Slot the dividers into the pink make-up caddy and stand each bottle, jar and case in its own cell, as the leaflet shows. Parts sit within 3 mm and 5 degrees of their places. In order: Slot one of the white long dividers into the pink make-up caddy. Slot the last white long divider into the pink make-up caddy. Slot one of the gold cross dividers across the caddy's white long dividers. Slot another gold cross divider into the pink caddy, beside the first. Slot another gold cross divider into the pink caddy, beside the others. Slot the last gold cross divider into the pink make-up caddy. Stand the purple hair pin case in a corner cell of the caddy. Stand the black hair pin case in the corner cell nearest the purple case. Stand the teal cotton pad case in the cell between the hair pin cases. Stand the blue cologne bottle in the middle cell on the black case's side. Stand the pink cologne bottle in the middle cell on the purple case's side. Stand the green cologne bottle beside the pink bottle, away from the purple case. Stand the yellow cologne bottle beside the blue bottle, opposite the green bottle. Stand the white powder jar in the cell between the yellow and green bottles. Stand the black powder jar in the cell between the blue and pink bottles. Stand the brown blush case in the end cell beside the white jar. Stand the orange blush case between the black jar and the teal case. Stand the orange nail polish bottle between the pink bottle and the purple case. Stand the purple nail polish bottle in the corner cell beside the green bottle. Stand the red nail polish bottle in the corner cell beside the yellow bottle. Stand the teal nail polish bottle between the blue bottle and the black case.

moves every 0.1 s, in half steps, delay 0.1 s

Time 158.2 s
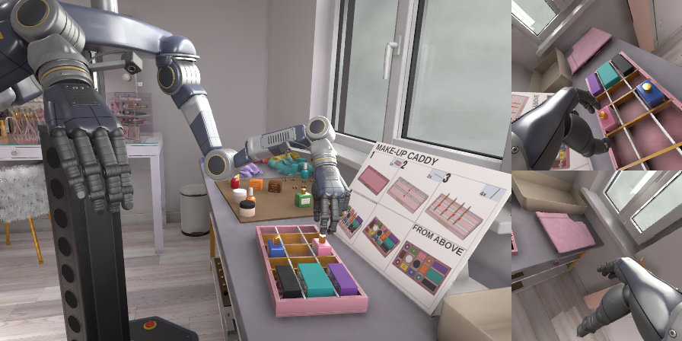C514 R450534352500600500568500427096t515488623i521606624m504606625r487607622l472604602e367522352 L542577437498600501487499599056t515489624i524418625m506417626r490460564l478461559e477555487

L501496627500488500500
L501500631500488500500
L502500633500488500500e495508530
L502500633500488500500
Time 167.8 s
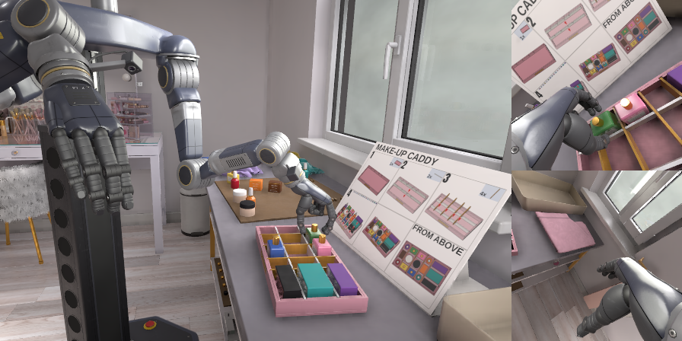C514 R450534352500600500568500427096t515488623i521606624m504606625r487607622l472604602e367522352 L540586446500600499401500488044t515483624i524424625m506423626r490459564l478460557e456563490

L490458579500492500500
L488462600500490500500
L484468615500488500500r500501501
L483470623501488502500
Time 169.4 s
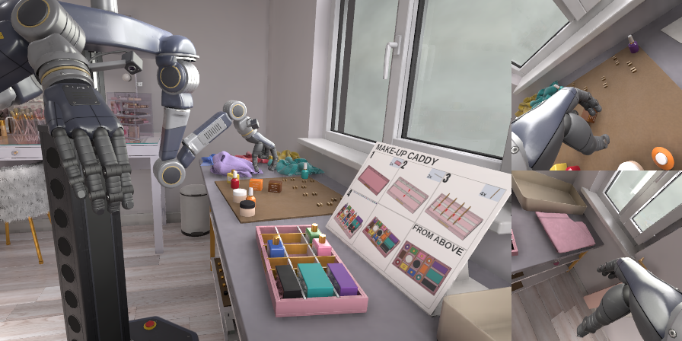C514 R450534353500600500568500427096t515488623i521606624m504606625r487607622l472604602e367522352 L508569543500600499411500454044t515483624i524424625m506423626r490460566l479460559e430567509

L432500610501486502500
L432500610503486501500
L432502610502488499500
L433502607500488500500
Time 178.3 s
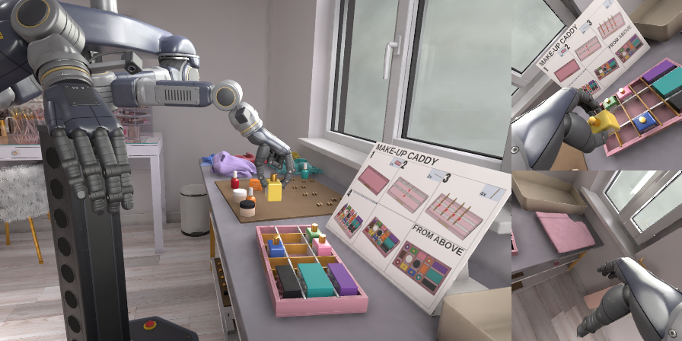C514 R450534353500600500568500427096t515488623i521606624m504606625r487607622l472604602e367522351 L512558442500600500401500489029t515476624i524432625m506432625r489457556l478458551e408504443

L500574504e506540508
L498562505e504532507
L497542504
L499522503
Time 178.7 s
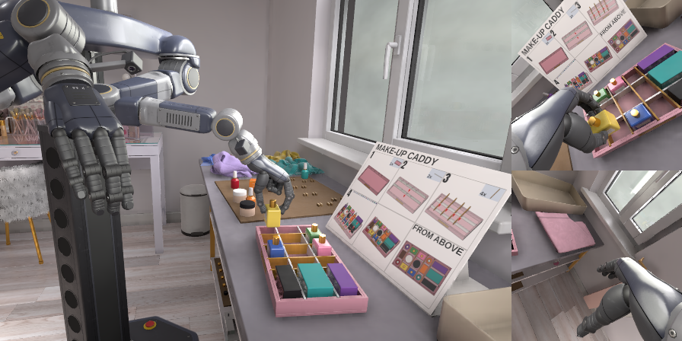C514 R450534353500600500568500427096t515488623i521606624m504606625r487607622l472604602e367522352 L512573442500600500401500489029t515476624i524432625m506432625r489457556l478458551e409512444

L499508503
hold
L499498503
hold
L499502503
L499512503502502499500
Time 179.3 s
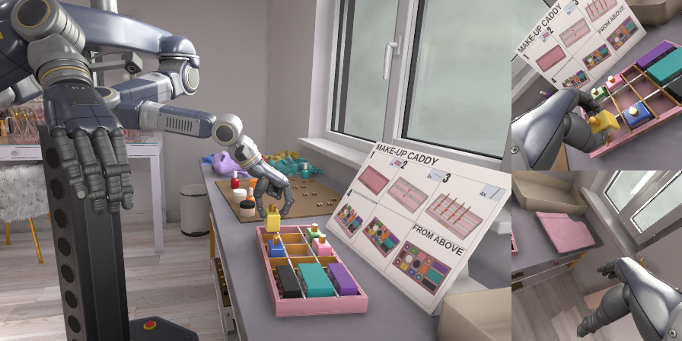C514 R450534352500600500568500427096t515488623i521606624m504606625r487607622l472604602e367522351 L512576442500600500401500489029t515476624i524432625m506432625r489457556l478458551e409514445

L498524501
L500540500
L499550503
L499544503
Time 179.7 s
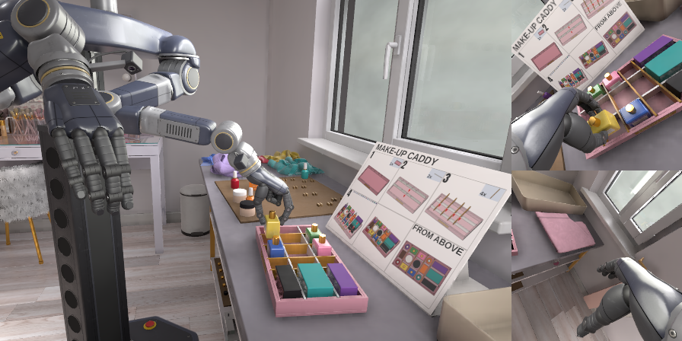C514 R450534352500600500568500427096t515488623i521606624m504606625r487607622l472604602e367522351 L512583442501600501401501490029t515476624i524432625m506432625r489457556l478458551e409520447

L499532503
L499518503
L499508503e504498498
hold
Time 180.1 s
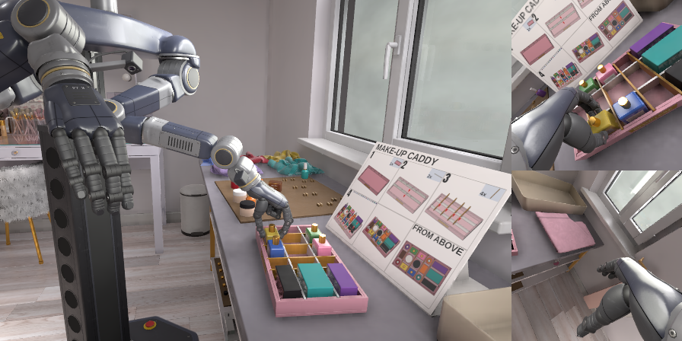C514 R450534352500600500568500427096t515488623i521606624m504606625r487607622l472604602e367522351 L512589442501600501401501490029t515476624i524432625m506432625r489457556l478458551e410522448

hold
L499500503t500487497m500506498
Lt500494499i500503499m500503499
Lt500501500i500499500m500499500
Lt500502500i500498500m500498500
Lt500503500i500497500m500497500
Lt500503500i500497500m500497500
Lm500497500
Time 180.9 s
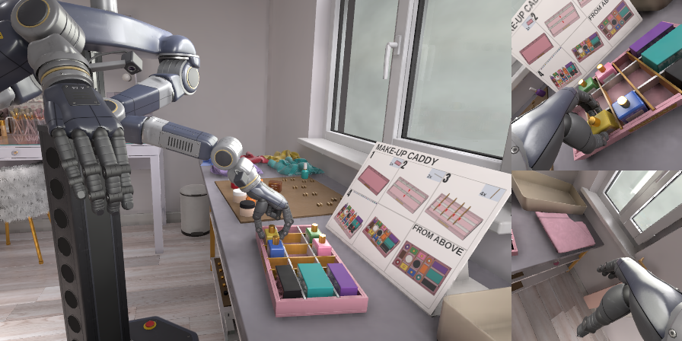C514 R450534352500600500568500427096t515488623i521606624m504606625r487607622l472604602e367522352 L512590442501600501401501490034t515478624i524429625m506429625r489457556l478458551e410522447

Lt500501500i500498500r500501502l500501501
Lm500498500r500502506l501502505
L500492504r500501504l500502504
L499482507i500499500r500501506l501501505
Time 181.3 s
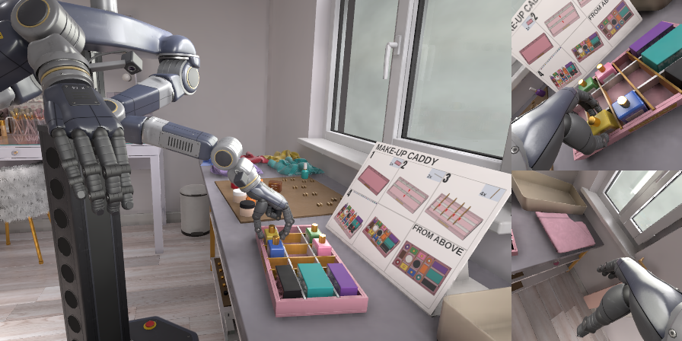C514 R450534352500600500568500427096t515488623i521606624m504606625r487607622l472604602e367522352 L512590442501600501401501490039t515480624i524427625m506426625r490458558l478459553e410522447

L499474521500504500500r500501505l501501504
L499468543500506500500r501502503l501501504
L499472574501510502500r500500502l500500502
L499480601501512502500r500500501
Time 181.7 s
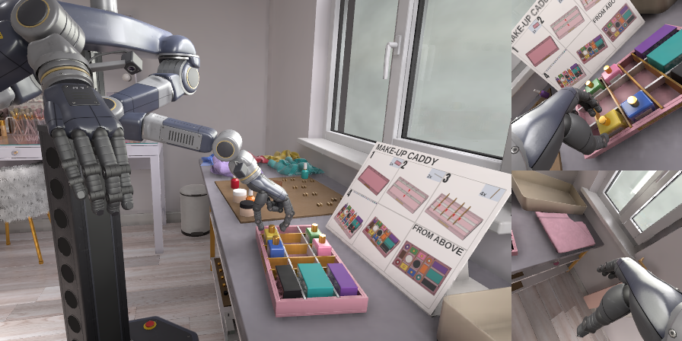C514 R450534352500600500568500427096t515488623i521606624m504606625r487607622l472604602e367522352 L512584447501600501400501492040t515481624i524426625m506425625r490460565l479461559e409520447

L502488620498514501500r500500501
L502492629498518501500
L501492631500518500500
L500492630500518500500
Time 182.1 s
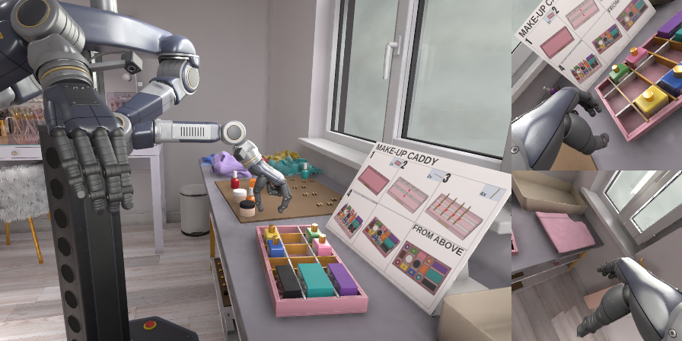C514 R450534353500600500568500427096t515488623i521606624m504606625r487607622l472604602e367522352 L513581472500600501400500503040t515481624i524426625m506425625r490460566l478461560e413533452

L500492630498518501500
L503494631497518499500
L503496631499518498500
L500496630500518500500
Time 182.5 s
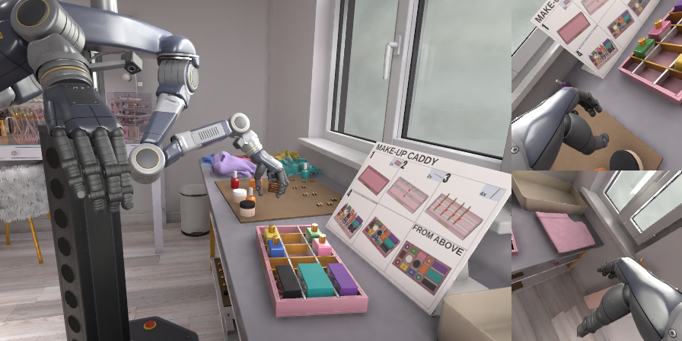C514 R450534352500600500568500427096t515488623i521606624m504606625r487607622l472604602e367522352 L513580505501600501402501519040t515481624i524426625m506425625r490460566l478461560e434557472

L486494619498516501500
L468496606498516501500
L445498577500518500500
L420500547500516500500
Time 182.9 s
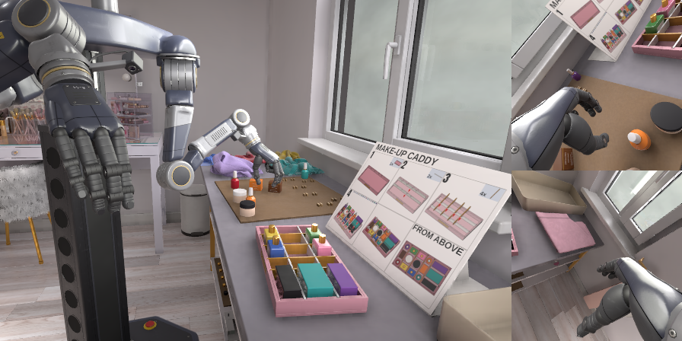C514 R451534353500600500568500427096t515488623i521606624m504606625r487607622l472604602e367522352 L510579528500600500405500530040t515481624i524426625m506425625r490460566l478461560e439566493

L412504522500514500500
L418510506499512503500
L439512499499508503500
L464512500498504501500
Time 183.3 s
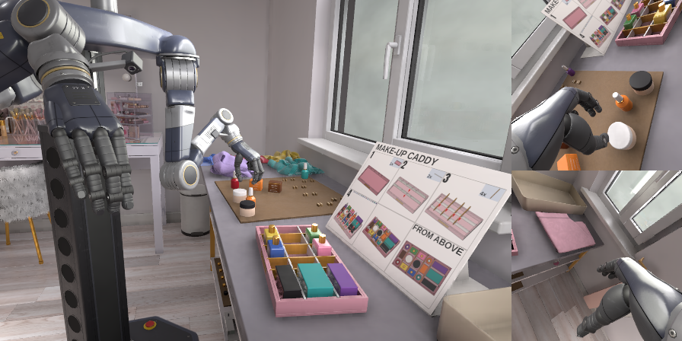C514 R451534352500600500568500427096t515488623i521606624m504606625r487607622l472604602e367522352 L492580534500600501409500541040t515481624i524426625m506425625r490460566l478461560e444565488

L484510499
hold
hold
hold
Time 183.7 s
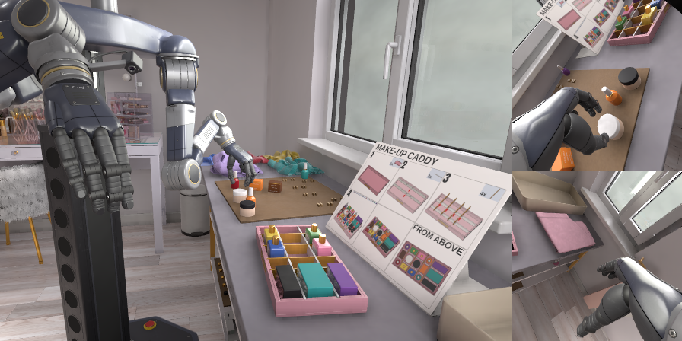C514 R450534353500600500568500427096t515488623i521606624m504606625r487607622l472604602e367522352 L488581534500600500410500543040t515481624i524426625m506425625r490460566l478461560e446563485

hold
Lt500506500i500494500m500494500
Lt500509500i500491500m500491500
hold
hold
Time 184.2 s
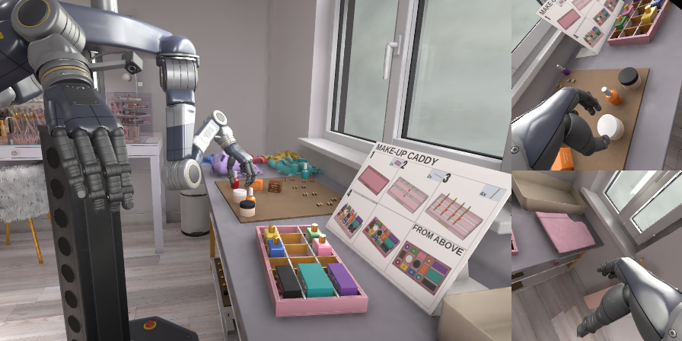C514 R450534353500600500568500427096t515488623i521606624m504606625r487607622l472604602e367522352 L488581534500600500410500543050t515485624i524420625m506420626r490460566l478461560e446563485

hold
hold
L498502501
L498510501500502500500
L498520501
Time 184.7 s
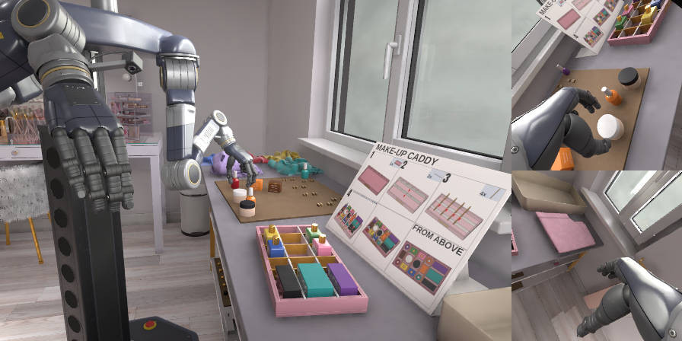C514 R451534353500600500568500427096t515488623i521606624m504606625r487607622l472604602e367522352 L488582534500600500410500543058t515489624i524417625m506416625r490460566l478461560e446563484

L498530501
L501534502
L501528502e516492483
L498516501e518494487
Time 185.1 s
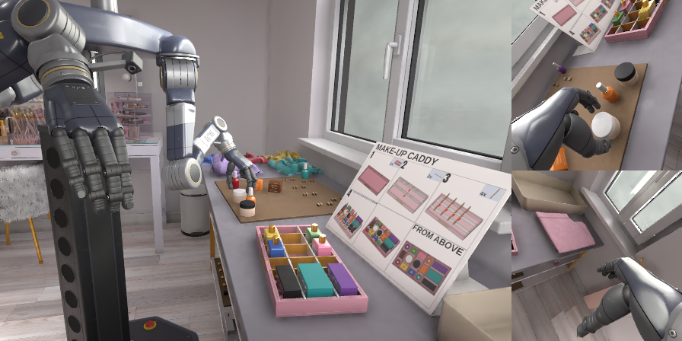C514 R451534353500600500568500427096t515488623i521606624m504606625r487607622l472604602e367522352 L488588534500600500410500543058t515489624i524417625m506416625r490460566l478461560e447562481

L498506501e508496494
hold
hold
Lt500497500i500502500m500502500
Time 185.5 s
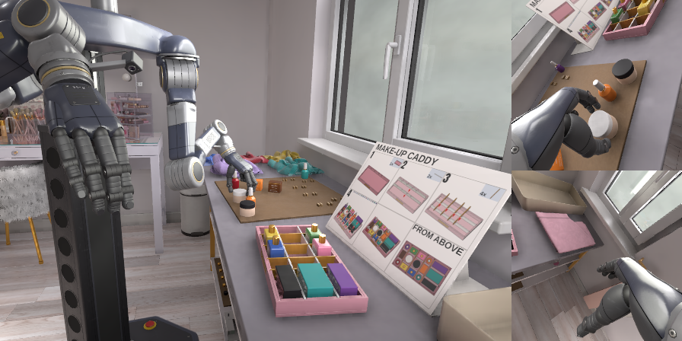C514 R450534353500600500568500427096t515488623i521606624m504606625r487607622l472604602e367522352 L488590534500600500410500543058t515489624i524417625m506416625r490460566l478461560e449561479

Lt500494500i500505500m500505500
Li500505500
Lt500495500i500505500m500505500
Lt500499500i500501500m500501500
Lt500490499i500505500m500505499r500500499l501500499
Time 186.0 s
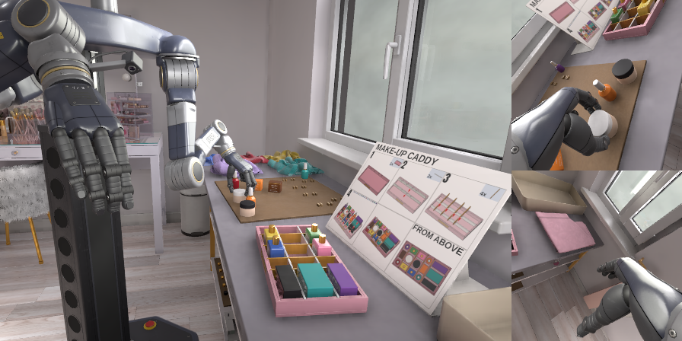C514 R451534353500600500568500427096t515488623i521606624m504606625r487607622l472604602e367522352 L488590534500600500410500543046t515484624i524422625m506422625r490460566l478461560e449561479

Lt501478496i499510499m500510497r500500497l501500497
Lt502473493i499514498m500513496
Lt502477495i499512498m500511497r500500497l501500497
Lt502480495m500512497r500500497e515496495
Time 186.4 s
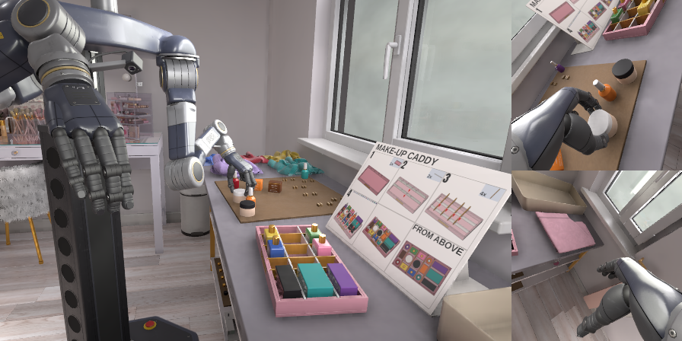C514 R451534353500600500568500427096t515488623i521606624m504606625r487607622l472604602e367522352 L488590534500600500410500543042t515480624i524423625m506423625r490460563l479461557e449561479

Lt501484497i499510499m500509498r500500497l500500498e536490491
Lt501487498i499508499m500507499r500500497l500500498e548484489
Lt501490498i499506499m500506499l500500498e555482488
Lt501492499i499505499m500505499r500499497l500499498e558478491
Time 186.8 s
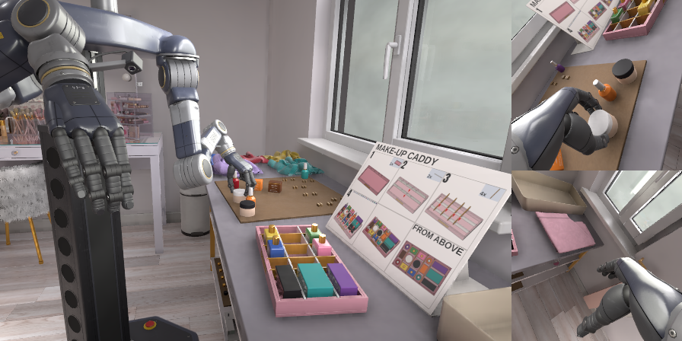C514 R451534353500600500568500427096t515488623i521606624m504606625r487607622l472604602e367522352 L488590534500600500410500543043t515481624i524424625m506424625r490460559l479461554e456559478

Lt501493499i499504499m500504499l500499498e559476493
Le560472495
Lt501491499i499505500r499498499l500499499e562468498
Lt501490499m500505499e563466500
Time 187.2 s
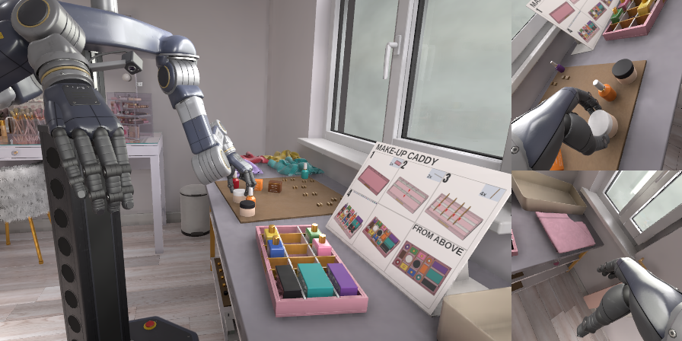C514 R451534353500600500568500427096t515488623i521606624m504606625r487607622l472604602e367522352 L488590534500600500410500543044t515482624i524424625m506424625r490459557l479460552e469554476

Lt501489498i499506499l500499499e563464504
Lt500490499r500499499e562460507
Li500505499e559458511
Le559456515
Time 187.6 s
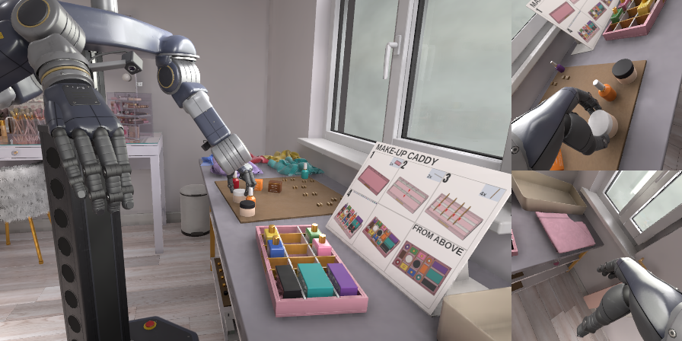C514 R451534353500600500568500427096t515488623i521606624m504606625r487607622l472604602e367522352 L488590534500600500410500543044t515482624i524424625m506424625r490457556l478458551e487543478

Le558452518
Le555450521
Le554448527
Lt501491499m500504500e551446530
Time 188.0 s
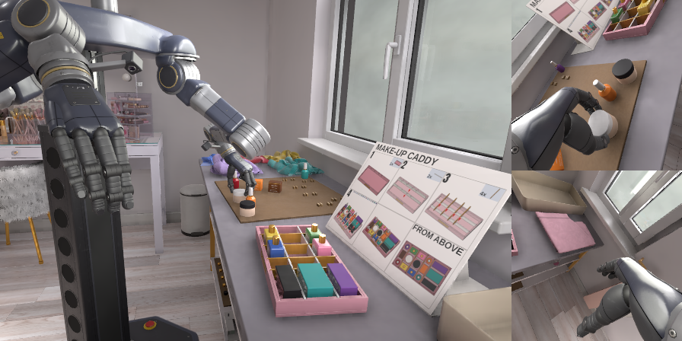C514 R451534353500600500568500427096t515488623i521606624m504606625r487607622l472604602e367522352 L488590534500600500410500543044t515482624i524424625m506424625r490457556l478458551e496535482

Li499504500e545446531
Lt501492499e542444535
L500498500m500503499r500500501l500500501e535446534
L500488500t500493499e520464517
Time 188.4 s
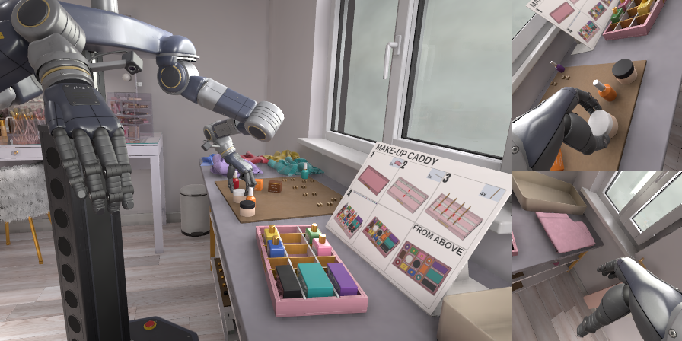C514 R451534353500600500568500427096t515488623i521606624m504606625r487607622l472604602e367522352 L488590534500600500410500543044t516482625i524424626m506424626r490457556l478458551e506523490

L507474501500502500500t500494499i500504499e507478496
L523458502500506500500r500501501l501501501e507472479
L547450501500508500500t500493499e504460469
L575448498498514501500t500491499r500500501e501452457
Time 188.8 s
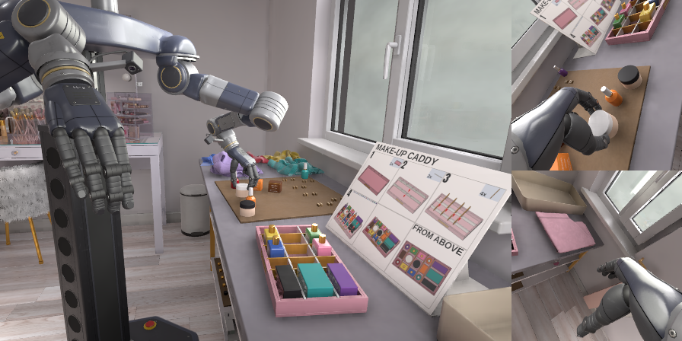C514 R451534353500600500568500427096t515488623i521606624m504606625r487607622l472604602e367522352 L492583534500600501411500546044t515483624i524424625m506424625r490458557l478459552e509516491

L590454488498520501500t500489498i499505499m500504499r500499499l500499500e495450449
L585466469500522500500l500499499e486456436
L571476442502522499500m500505499e471462425
L550486412499524498500t501489499i499506500e459462409
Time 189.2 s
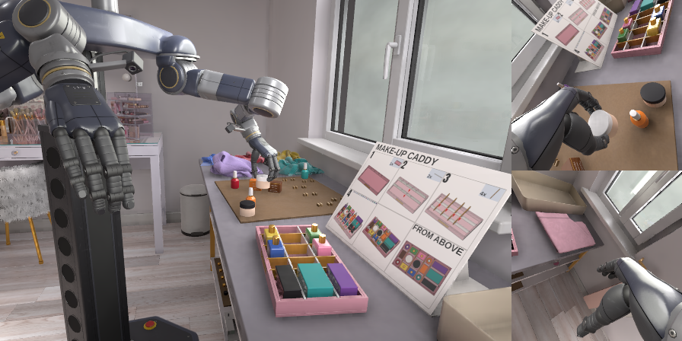C514 R451534353500600500568500427096t515488623i521606624m504606625r487607622l472604602e367522352 L510574528499600500419499559043t515482624i524424625m506424625r490457557l478458552e508506479

L532492390499524498500r500500499e441464400
L521496377500524500500e423466396
L518498370500524500500t501491499i500505499e411466404
L518500370499524498500t501492499m500504499e404478416
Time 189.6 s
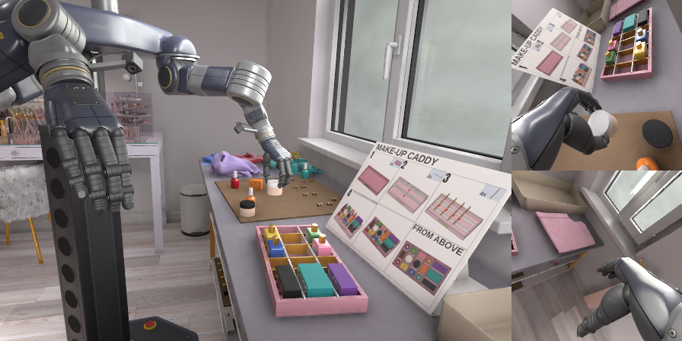C514 R451534353500600500568500427096t515488623i521606624m504606625r487607622l472604602e367522352 L518573499499600501433499575043t515482625i524424626m506424625r490457556l478458551e490496453

L517500373499524498500t501493499i500504499m500503499e405482431
L517500373500524500500t500494499r500500501l500500501e411480448
L517500373497524499500e425478462
L518500375499524498500t500492499i499504500r500500501l501501501e438480475
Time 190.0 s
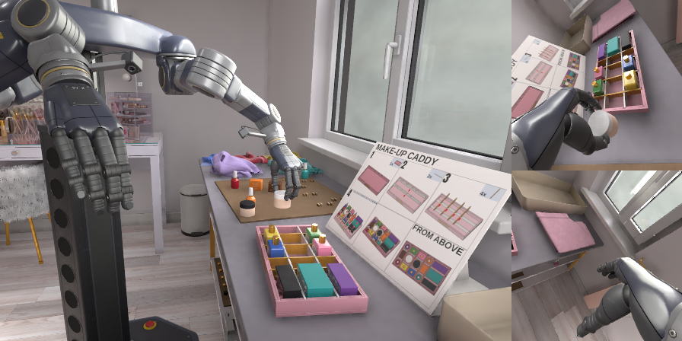C514 R450534352500600500568500427096t515488623i521606624m504606625r487607622l472604602e367522352 L522573470500600500449499586044t515483624i524424625m506424625r490457557l478458552e470491441

L517500382499524498500t501490499i499505500m500504500l501500500e451486482
L513506402500520500500t501489498r500500499e465500488
L510510426500514500500t501490498e479502493
L507510456499508498500t501492499i499505499l500500499
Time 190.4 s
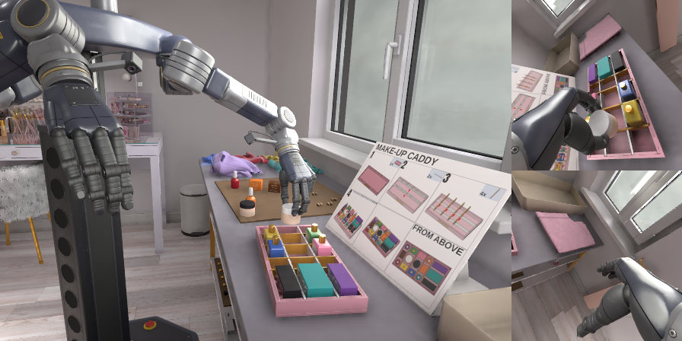C514 R450534352500600500568500427096t515488623i521606624m504606625r487607622l472604602e367522352 L525574449499600501461499592043t515482624i524423626m506424626r490457557l479458552e462490438

L503508479497504499500t501494499i499504499m500504499
L500506496m500503499r499500501l500500501
Lt500493499
Lt500491499i500505500m500503499
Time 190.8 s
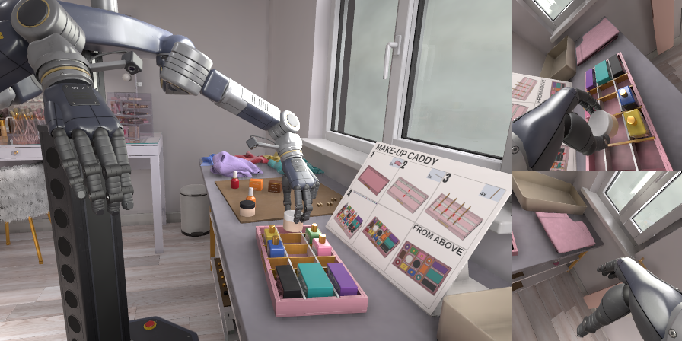C514 R450534353500600500568500427096t515488623i521606624m504606625r487607622l472604602e367522352 L526576444500600500464500593044t516483624i523424625m506424626r490458557l478458552e461491437

L499498503t500489499m500504499r500500499
L499502503i500506499l500500499
L499510503501500497500t500490499
L500524504502502495500t500492499i499505499r500499499
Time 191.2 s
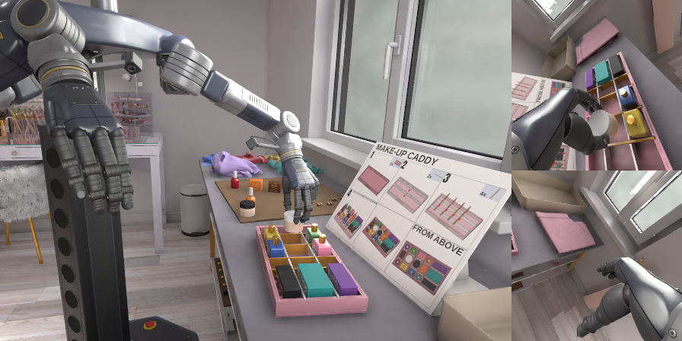C514 R450534352500600500568500427096t515488623i521606624m504606625r487607622l472604602e367522352 L526577444500600500464500593043t515482624i524424625m506424626r490458557l478458552e461491437

L499540503t501493499i499504499m501503499
L497548504r500500501e505530502
L499544503l501500501e508522503
L499532503t500492499
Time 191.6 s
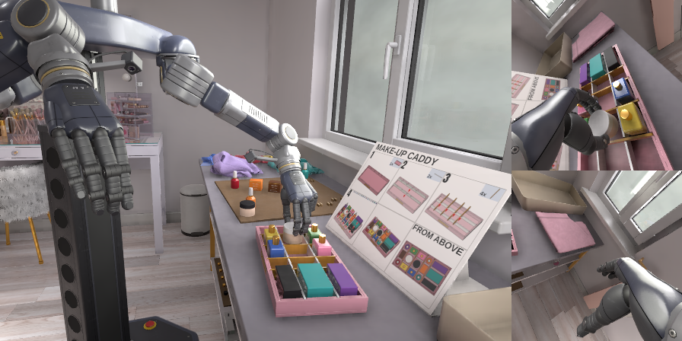C514 R450534353500600500568500427096t515488623i521606624m504606625r487607622l472604602e367522352 L526586444502600501465500593044t515483625i524424625m507424625r490457557l478458552e462497438

L499518503499500498500t500490499i499505500
L499508503m500504499r500500499l500500499
hold
Lt501492498
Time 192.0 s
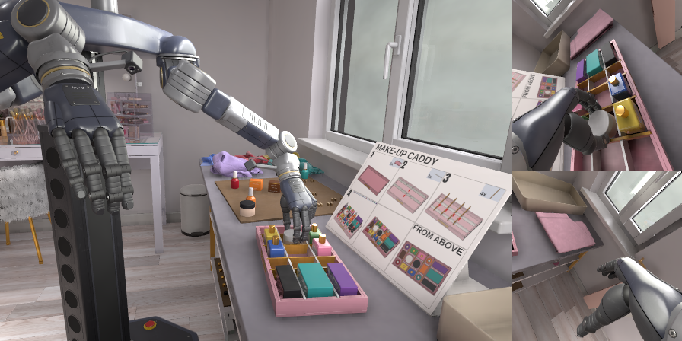C514 R450534352500600500568500427096t515488623i521606624m504606625r487607622l472604602e367522352 L526590444503600501464500593044t515482625i524424626m507424625r490458557l478458552e462500438

Lt501493499
Li500504499m500503499
Lt500495500i500503500m500502500
Lt500499500i500501500m500501500
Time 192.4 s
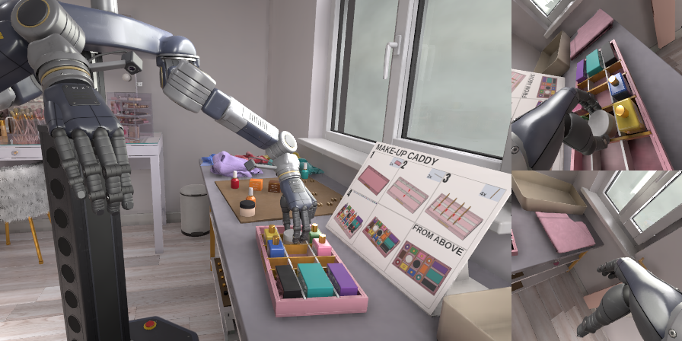C514 R450534352500600500568500427096t515488623i521606624m504606625r487607622l472604602e367522352 L526590444503600501464500593044t515483624i524424625m506424625r490458557l478459551e462500438

Lt500501500i500499500m500499500
Lt500502500i500497500m500497500
Lt500503500i500496500m500496500
Lt500505500i500495500m500495500r500500501l500500501
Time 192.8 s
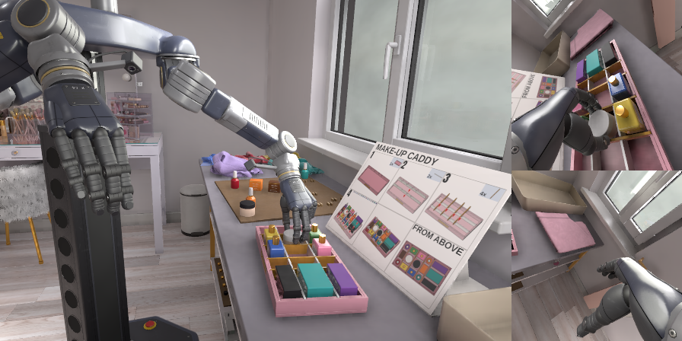C514 R450534353500600500568500427096t515488623i521606624m504606625r487607622l472604602e367522352 L526590444503600501464500593048t515485625i524421626m506421626r490458557l478459551e462500438

Lt500505500i500496500m500496500r500500502
Lr500502506l501502505
Lr500501504l500501503
Lr500500504l501502504
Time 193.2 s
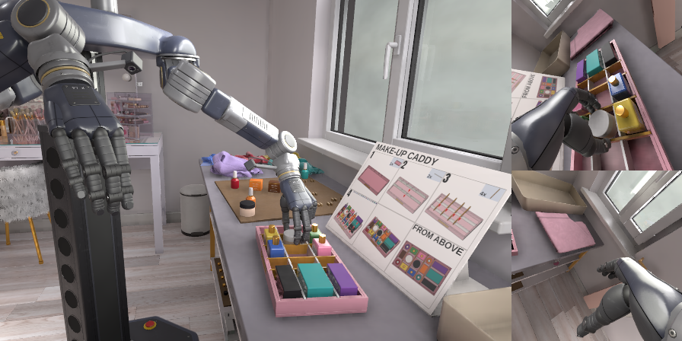C514 R450534352500600500568500427096t515488623i521606624m504606625r487607622l472604602e367522352 L526590444503600501464500593058t515490625i524417626m507417626r490459561l478460555e462500438

L499496503r500500502l501502503
L499486503r500500502l501501503
L497472504r500500502
L494458510500498500500r500500502
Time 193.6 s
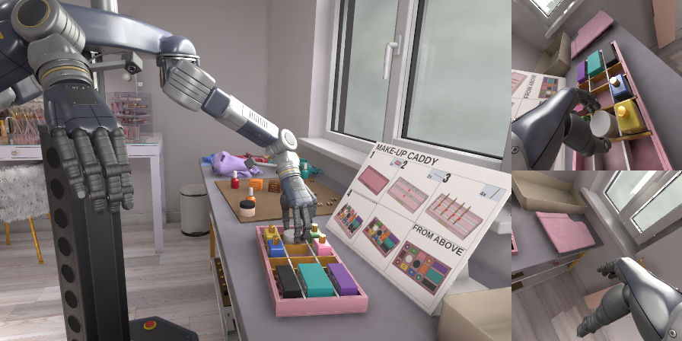C514 R451534353500600500568500427096t515488623i521606624m504606625r487607622l472604602e367522352 L526588444503600501464500593058t515490625i524417626m507417626r490459564l479462558e462499438

L488450524l500500501e494466496
L475454548501494502500r500501501e499468498
L463466573499492503500e503480501
L449486595498490501500e515500504
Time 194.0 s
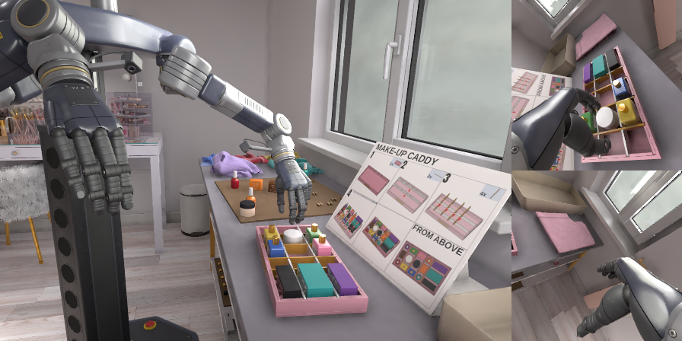C514 R450534352500600500568500427096t515488623i521606624m504606625r487607622l472604602e367522352 L522578452502600501461500592058t515490625i524417626m507417626r490459566l479461559e460493437

L441500610498488501500e529518508
L439506616499486503500e543532514
L439506616499486503500e560540526
L439506616499488503500e573552537
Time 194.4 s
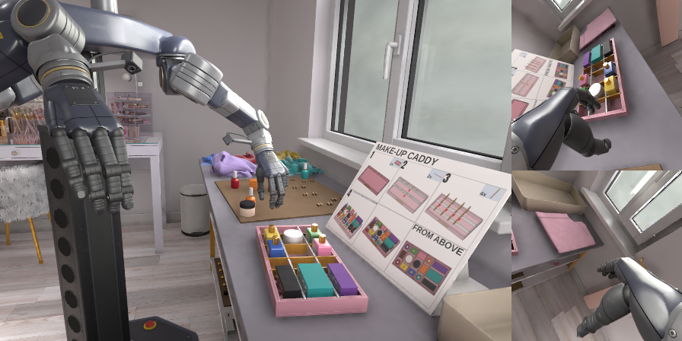C514 R450534353500600500568500427096t515488623i521606624m504606625r487607622l472604602e367522352 L507577479502600500451501587058t515490625i524417626m507417626r490460566l479461559e470498441

L442510607499488503500e575560547
L452514591499488503500e568558551
L463514570499492503500e551550544
L477514543501496502500e528534533
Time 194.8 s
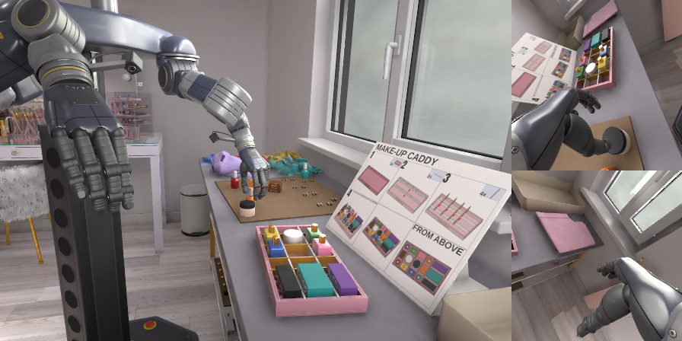C514 R451534353500600500568500427096t515488623i521606624m504606625r487607622l472604602e367522352 L498580497501600500444500583058t515490625i524417626m507417626r490460566l479461559e482508449

L487512522
hold
hold
L501508502
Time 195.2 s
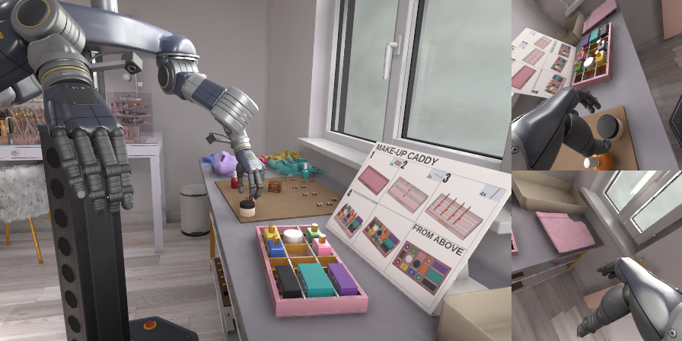C514 R450534353500600500568500427096t515488623i521606624m504606625r487607622l472604602e367522352 L495581502500600500444500583058t515490625i524417626m507417626r490460566l479461559e487514454

L500520504500498500500
L500530504
L501534502
L499528503
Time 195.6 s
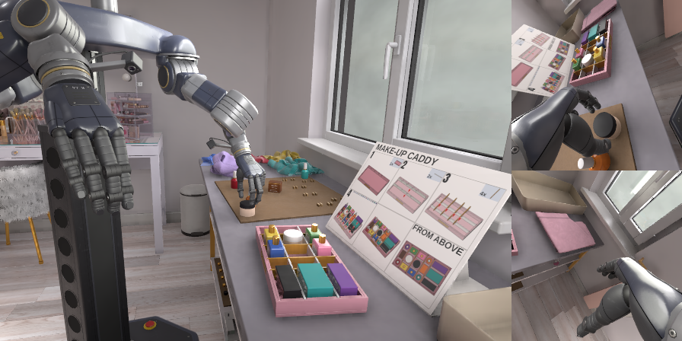C514 R450534353500600500568500427096t515488623i521606624m504606625r487607622l472604602e367522352 L495586502500600500443500582058t515490625i524417626m507417626r490460566l479461559e486515455

L498518501
L499508503
hold
hold
